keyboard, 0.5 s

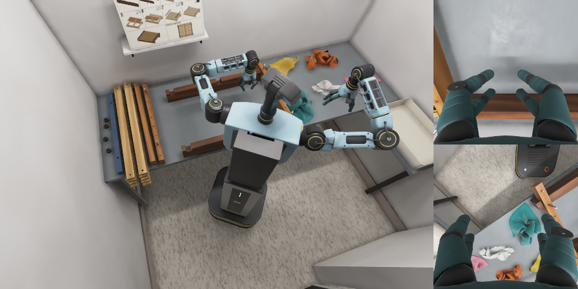R 654 930 746, 0 100 0, -95 0 31, 112, tips 19 -66 131, 19 66 131, -19 66 131, -19 -66 131. L 213 1092 1010, 1 100 1, -96 1 -29, 37, tips 19 27 131, 19 -27 131, -19 -26 131, -19 27 131. Base. Camera 1245, 2 88 47, 100 -2 0

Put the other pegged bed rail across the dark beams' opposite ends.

L> a118 f17 s4 e1 x1
